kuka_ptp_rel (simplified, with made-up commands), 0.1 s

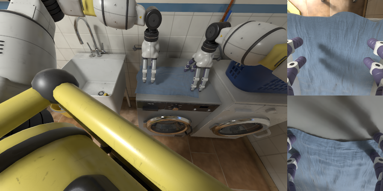R joints 98 -2 -99 49 -78 88 20, 855 38 872, 0 1 -100, -87 -50 0, 202, tips 29 -116 235, 29 114 235, -29 115 235, -29 -116 234. L joints 121 44 -119 104 -70 80 82, 672 346 926, -1 1 -100, 87 50 0, 170, tips 29 98 235, 29 -98 235, -29 -98 235, -29 98 235. Torso joints 537. Camera 134 42 1396, 52 34 -78, 55 -84 0

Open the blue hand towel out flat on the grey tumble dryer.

R: PTP_REL {A1 -0.05, A2 0.22, A3 -0.01, A4 -0.35, A5 -0.04, A6 0.06, A7 -0.57}
R: SET_index({index_x 0.0, index_y 1.2, index_z -0.3})
L: GRIP(169.8)
